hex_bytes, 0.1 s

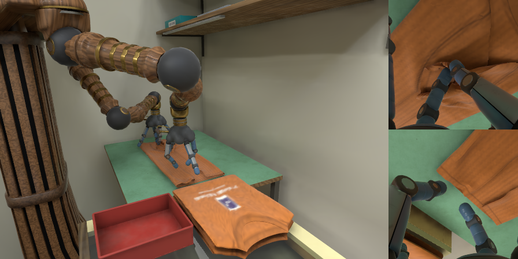R -68 449 1014, 0 100 -1, 89 0 46, 36, tips 0 -28 179, 146 0 157, 0 28 179, -146 0 157. L -252 508 1502, 0 100 0, -51 0 86, 0, tips 0 5 181, 124 0 174, 0 -14 182, -122 0 175. Base. Camera 1377, -1 28 96, 100 3 0

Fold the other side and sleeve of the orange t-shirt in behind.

800800800800800800D0F800800800800800800800800800800800800800800800800800800FFF800800800800800800800800800800800800800800800
